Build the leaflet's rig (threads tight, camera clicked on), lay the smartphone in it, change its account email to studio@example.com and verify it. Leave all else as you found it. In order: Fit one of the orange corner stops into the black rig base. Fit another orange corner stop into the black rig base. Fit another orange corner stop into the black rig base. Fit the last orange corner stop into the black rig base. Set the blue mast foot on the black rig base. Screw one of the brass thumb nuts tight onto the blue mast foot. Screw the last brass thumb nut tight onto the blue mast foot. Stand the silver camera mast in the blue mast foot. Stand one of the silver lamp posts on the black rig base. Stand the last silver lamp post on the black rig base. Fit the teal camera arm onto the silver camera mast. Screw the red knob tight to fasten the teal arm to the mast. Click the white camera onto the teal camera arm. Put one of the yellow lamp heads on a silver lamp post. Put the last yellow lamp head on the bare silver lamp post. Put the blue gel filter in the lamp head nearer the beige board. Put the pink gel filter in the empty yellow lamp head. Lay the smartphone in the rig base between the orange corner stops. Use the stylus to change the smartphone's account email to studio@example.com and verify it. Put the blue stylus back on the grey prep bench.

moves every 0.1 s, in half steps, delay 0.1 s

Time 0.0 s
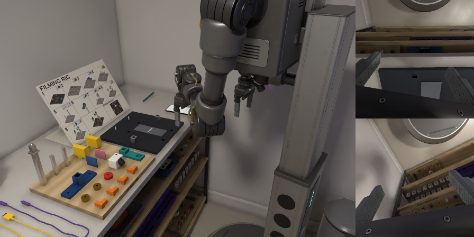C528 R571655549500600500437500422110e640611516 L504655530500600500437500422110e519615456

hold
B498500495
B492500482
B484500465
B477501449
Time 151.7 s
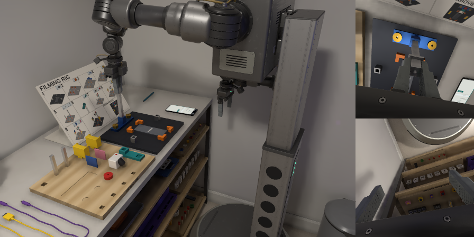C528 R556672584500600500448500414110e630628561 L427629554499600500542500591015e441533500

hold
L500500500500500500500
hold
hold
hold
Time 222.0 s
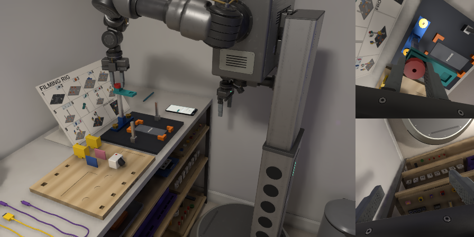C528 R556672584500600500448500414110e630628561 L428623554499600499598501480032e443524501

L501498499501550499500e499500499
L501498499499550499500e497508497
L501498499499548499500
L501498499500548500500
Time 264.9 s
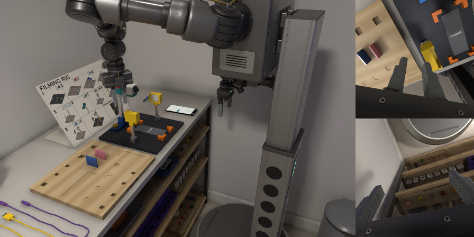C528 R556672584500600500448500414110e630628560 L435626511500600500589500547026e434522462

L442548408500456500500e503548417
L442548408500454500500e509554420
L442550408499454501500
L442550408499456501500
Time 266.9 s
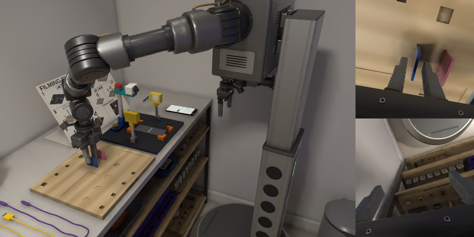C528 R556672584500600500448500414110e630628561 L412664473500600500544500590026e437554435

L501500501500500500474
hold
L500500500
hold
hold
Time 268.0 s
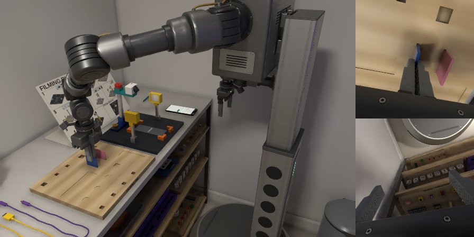C528 R556672584500600500448500414110e630628561 L412663473500600500544500590003e437553434

L514440514
L528438537500500497500
L544438557499500496500
L555434572497500494500
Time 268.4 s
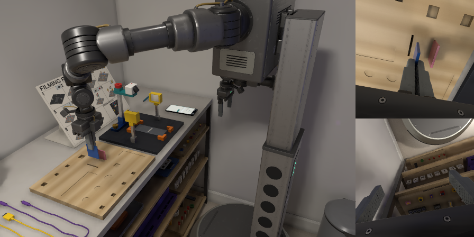C528 R556672584500600500448500414110e630628561 L415651477500600500543500590003e437547432

L559432576497500494500
Re501500501 L562430579497500494500e486460558
L562430579497498494500
L562428582497498494500e490446573
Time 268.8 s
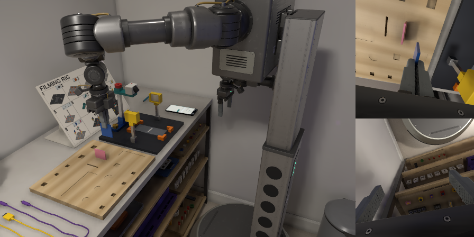C528 R556672584500600500448500415110e630628561 L427636493503600498543500590003e435540441

L562430579497500494500e494442578
L558432575497500494500e500438578
L552442566497500494500e506440572
L544464555499500496500e506460558
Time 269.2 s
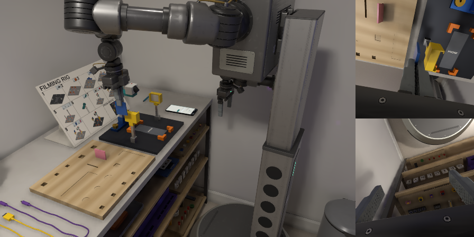C528 R556672584500600500448500414110e630628561 L440621509507600496543500590003e433528456

L532488539
L517516523500500497500
L505532509
L501526501
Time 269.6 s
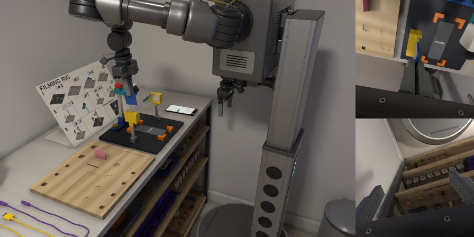C528 R557672584500600500448500414110e630628561 L447618518509599495543500590003e434523466

hold
hold
hold
L500500500
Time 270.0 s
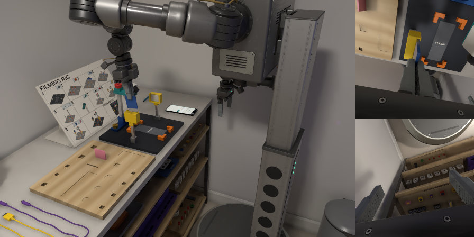C528 R556672584500600500448500414110e630628561 L447621518509599495543500590003e434526467

hold
L500506500
L501508501
L501510501500498500500
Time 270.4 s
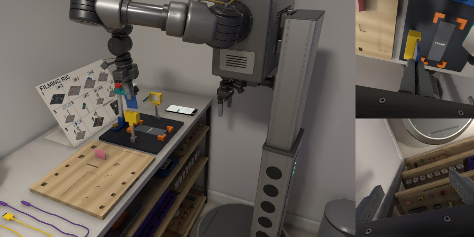C528 R556672584500600500448500414110e630628561 L447622518509599495543500590003e434526467

L501510501
L500510500
L500510500
L500508500
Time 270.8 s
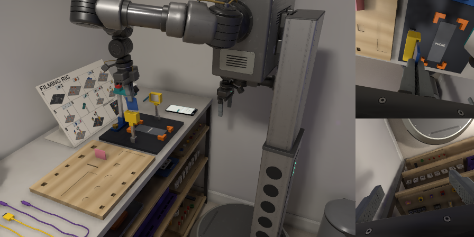C528 R556672584500600500448500414110e630628561 L448624519509599495542500591003e433528468

L499504501
L494502503
hold
L500504500503500503500
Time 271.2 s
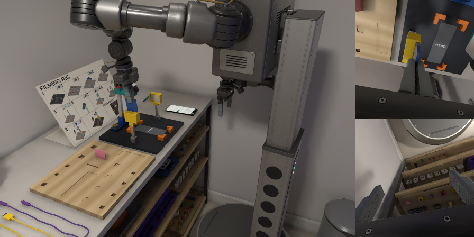C528 R556672584500600500448500414110e630628561 L447625519509599496542500591003e433529468

L503506500504500507500
L504506499504500510500
L506508497503500509500
L506510497504500507500
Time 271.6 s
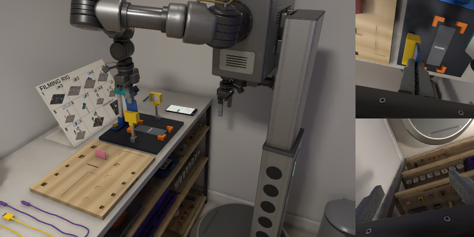C528 R556672584500600500448500414110e630628561 L447626519505600498542500591003e433529467

L503512497503500506500
L500512497501500504500
L501512499
L501512499
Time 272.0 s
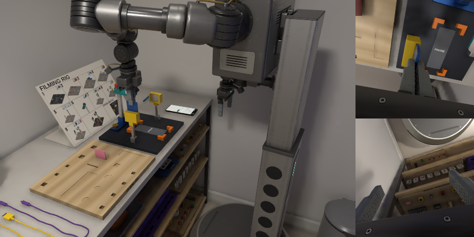C528 R556672584500600500448500414110e630628561 L448628518501600500542500591003e433531467

L500512500
L499512501
L500512500
L500512500
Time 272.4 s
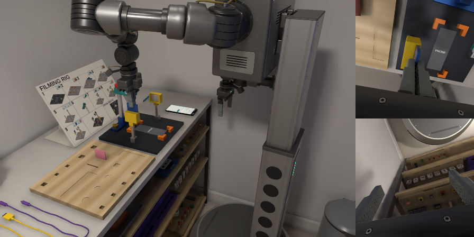C528 R556672584500600500448500414110e630628561 L448630519500600500542500591003e433532467

L500512500
L500512500
L500510500
L500510500
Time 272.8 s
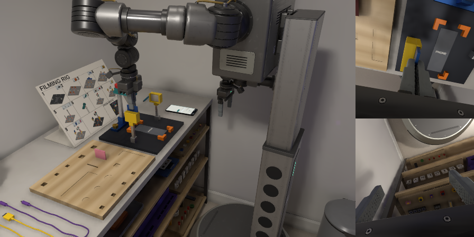C528 R556672584500600500448500414110e630628561 L448633519500600500542500591003e433534468

L500512500
L500512500
L500508500
hold
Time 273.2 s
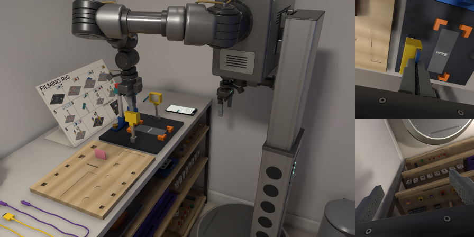C528 R556672584500600500448500414110e630628561 L448635519500600500542500591003e433536468

hold
L500502500500500500515
hold
hold
hold
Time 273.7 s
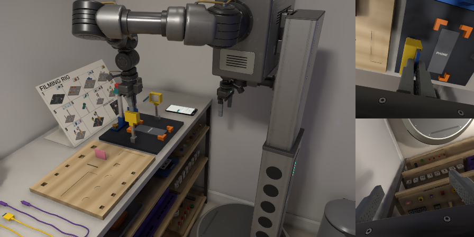C528 R556672584500600500448500414110e630628561 L448635519500600500542500591013e433536468

L500492500
L500472500e500474494
L499456499e503460494
L497456494
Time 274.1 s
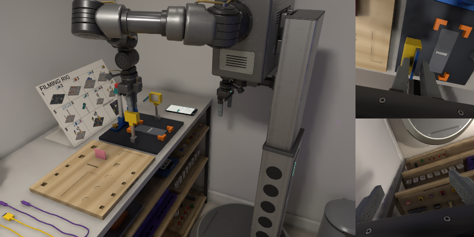C528 R556672584500600500448500414110e630628561 L448633519500600500542500591018e433534468

L489470486500500500508
L474494473
L457516455
L442532437
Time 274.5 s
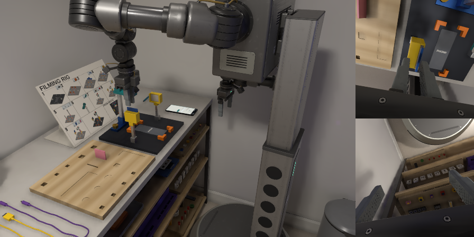C528 R557672584500600500448500414110e630628561 L445627516500600500542500591022e433529463

L432538427
L428542419
L427542421e507520432
L429542424e508518448
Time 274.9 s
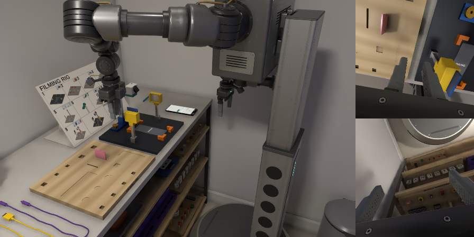C528 R556672584500600500448500414110e630628561 L431635501501600500542500591026e433535448

L438548435500502503500e507534455
L456562451e505552470
Re499500499 L474568470
L488560487500500500500
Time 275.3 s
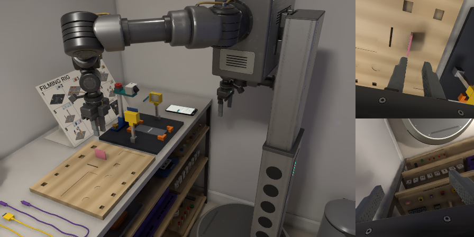C528 R556672584500600500448500414110e630628561 L419646487500600500543500590026e435542439

L496542499
L501524501
hold
hold
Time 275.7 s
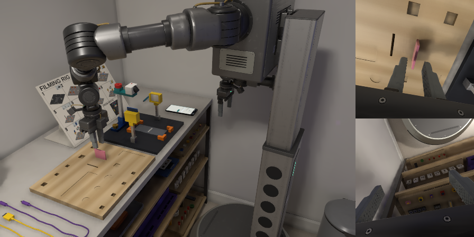C528 R556672584500600500448500415110e630628560 L417655485500600500543500590026e435548441

L500518500
L500538500500502500500
L501544499
L500536500
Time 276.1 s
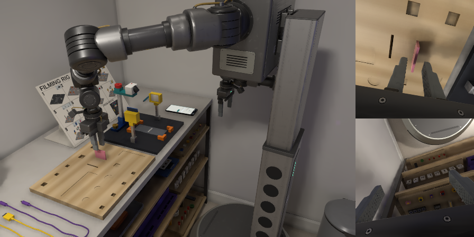C528 R556672584500600500448500414110e630628560 L417659485500600500543500590026e435550442

L501520501
L501506501
hold
L500500500500500500474
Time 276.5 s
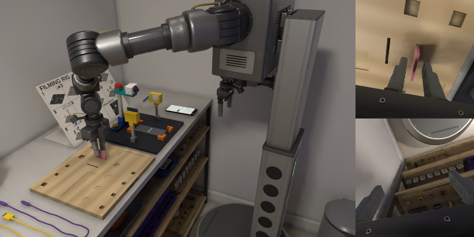C528 R556672584500600500448500414110e630628560 L417664485500600500544500590026e435553443

hold
L500500500
hold
hold
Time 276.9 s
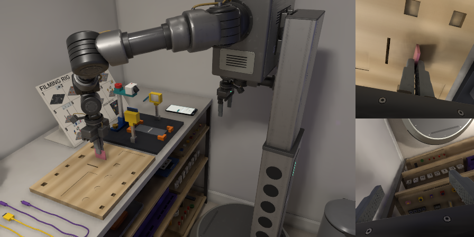C528 R556672584500600500448500414110e630628560 L417664485500600500544500590004e435553443

hold
L500480500
L501458501
L504440504
L510430513
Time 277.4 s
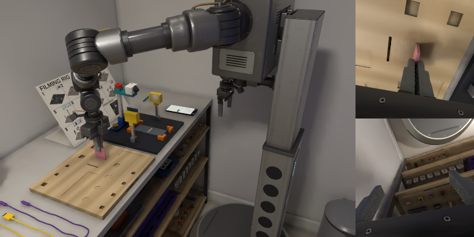C528 R556672584500600500448500414110e630628561 L417660485500600500544500590003e435551442

L523424536499500499500
L537422559
L547420574499500496500
L552418580499500496500e492452555
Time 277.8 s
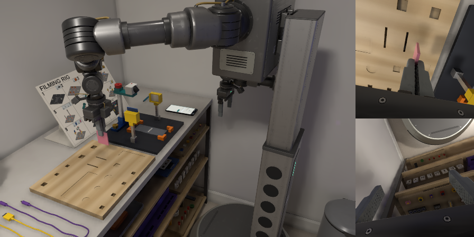C528 R556672584500600500448500415110e630628561 L422645492500600500544500590003e434542443

L554418579499500496500e494450564
L552418577497500497500e497448569
L551418576497498497500e500448566
L551416579499498496500e508430575
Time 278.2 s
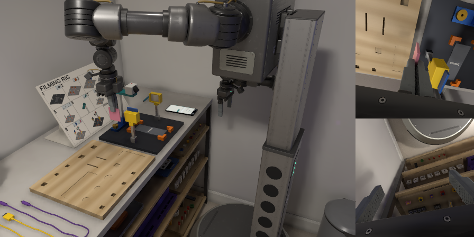C528 R556672584500600500448500414110e630628561 L433627509502600499543500590003e433532455

L551418579499500496500e514426575
L551416579499500496500e520432575
L554416579499500496500e528426576
L551416579e535426574
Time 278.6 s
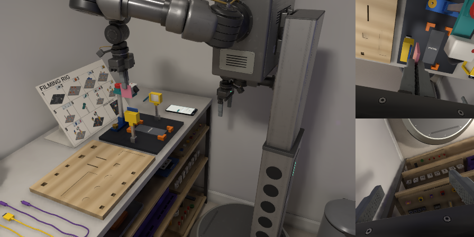C528 R556672584500600500448500414110e630628561 L444609526505600498543500590003e436517471

L551418579499500496500e538436571
L552420577e545432567
L552428580e551438573
L554442582499500499500e548460576
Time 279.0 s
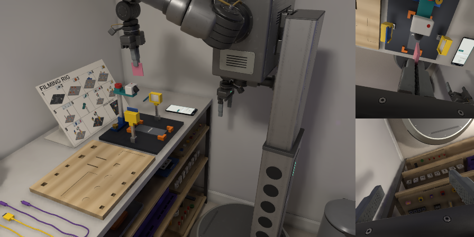C528 R556672584500600500448500414110e630628561 L455592542507600497543500591003e444502486

L549478575499500496500e535490571
L538516560
L526554542500500497500
L514578526
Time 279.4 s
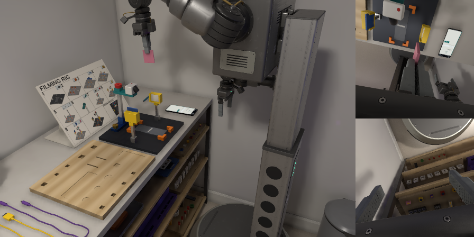C528 R557672584500600500448500414110e630628561 L465586558509600495543500591003e452498501

L505590511
L501590504
L501592501
L501588499
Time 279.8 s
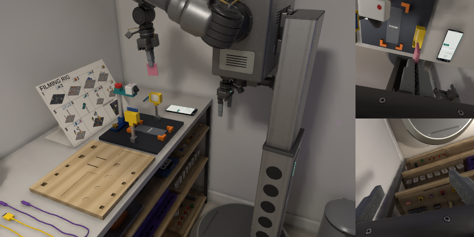C528 R556672584500600500448500414110e630628561 L467604562510599496542500591003e450511508

L501574499
L500554500
L500530500
hold
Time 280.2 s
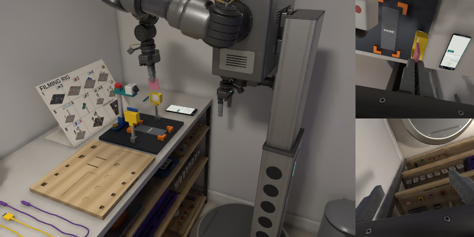C528 R556672584500600500448500414110e630628560 L467620562510599496543500590003e448522511

hold
hold
hold
L500504500
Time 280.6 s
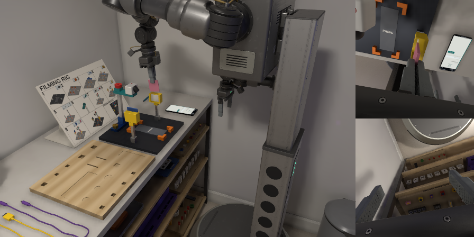C528 R556672584500600500448500414110e630628560 L467621562509599496543500591003e448523511

L501510499
L501512499
L501510499
L500510500
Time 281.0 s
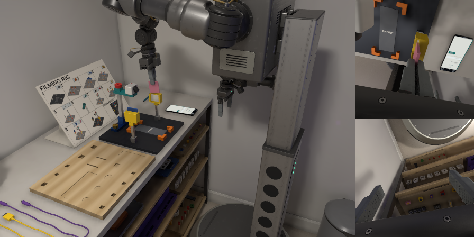C528 R556672584500600500448500414110e630628560 L467623562509599496543500591003e448525511

L500508500
L500508500
L497506500
L494502503
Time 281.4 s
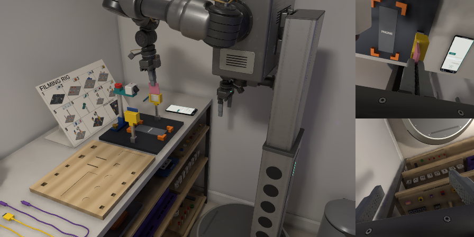C528 R556672584500600500448500414110e630628560 L468625562510599496543500590003e448526512

L494502503
L500504500503500503500
L504506499504500507500
L504506499505500509500
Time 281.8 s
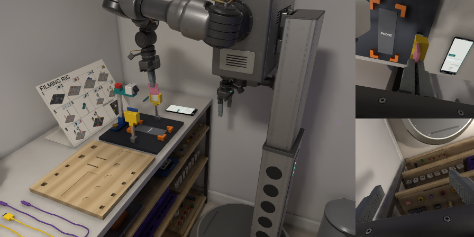C528 R556672584500600500448500414110e630628560 L467626562508600497543499591003e448527512

L506508497504500510500
L504510499503500509500
L503510497503500506500
L501512499
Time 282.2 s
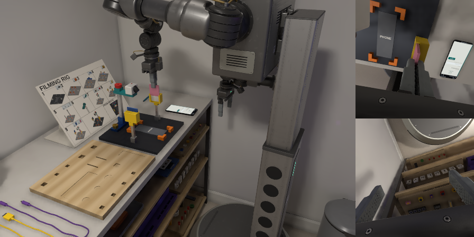C528 R556672584500600500448500414110e630628560 L468627562501600500543500590003e448527512

L501512499
L500512500
L500512500
L501512501
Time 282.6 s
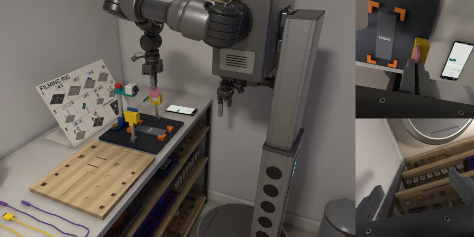C528 R556672584500600500448500414110e630628560 L468629561501600500542499591003e448528512

L501512501
L500512500
L500512500
L500512500
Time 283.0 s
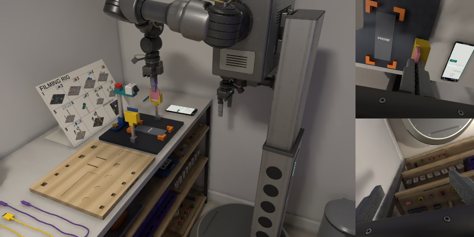C528 R556672584500600500448500414110e630628560 L468632561501600500542499591003e448530512

L500512500
L500512500
L500512500
L500512500
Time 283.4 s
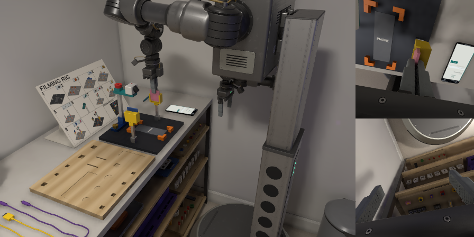C528 R556672584500600500448500414110e630628560 L468634561501600500542499591003e448532513

L500510500
hold
hold
L500500500
hold
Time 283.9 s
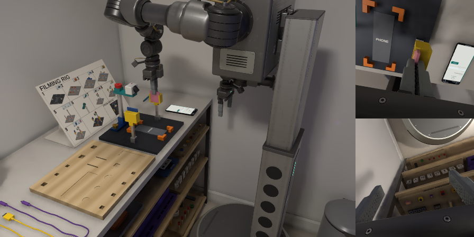C528 R556672584500600500448500414110e630628560 L468635561501600500542499591003e448533513

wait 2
R483496486 L500500500500500500515
R465492470501500501500 L500498500
R449488458 L500482497
R440486452501500504500 L503466489
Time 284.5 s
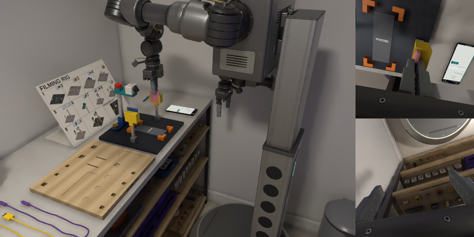C528 R553672581500600500448500414110e628629562 L468635561501600500543499591010e448533513

R439486448 L509468466
R442486448500500503500 L517478442
R451490458501500501500 L523488428
R467492471 L524496427
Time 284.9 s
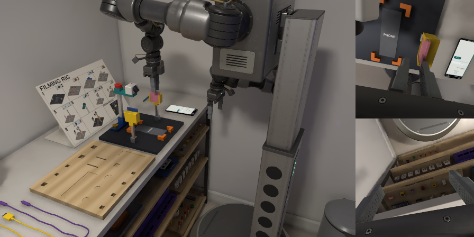C528 R540669571498600502448500415110e617633566 L470629555501600501543499591018e445528508

R483496486 L522498445
R494498497499500501500 L518498466
R500500500 L518502472
L523510464
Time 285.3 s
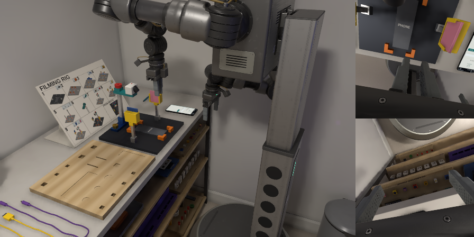C528 R536668567497600502448501415110e612634567 L474628543501600501543499591018e442528501

L531530451e496518496
L535546444e494536497
L531544451e496540499
L523534464
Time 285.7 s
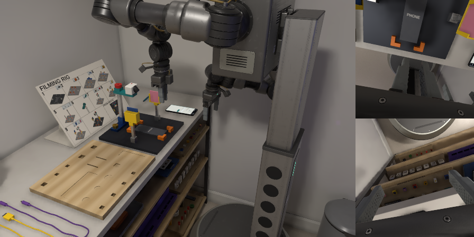C528 R536668567497600502448500415110e612633567 L480634533501600500542499591018e441532500

L513518482
L506506494
hold
L500500500
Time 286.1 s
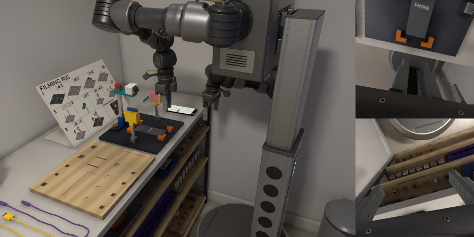C528 R536668567497600502448500415110e612633567 L484639529501600500542499591018e440536499

hold
B500500494
B500500483
B500500469
R503500503 B500500458
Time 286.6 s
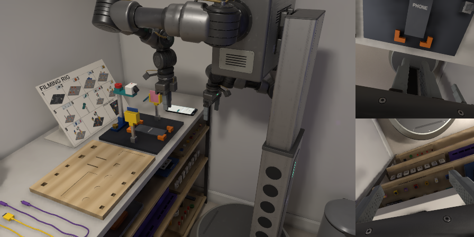C528 R537668568497600502446500416110e613633566 L484639530501600500544499590018e440537502

L503500503 B500500448
L503500503 B500500440
B500500433
B500500428
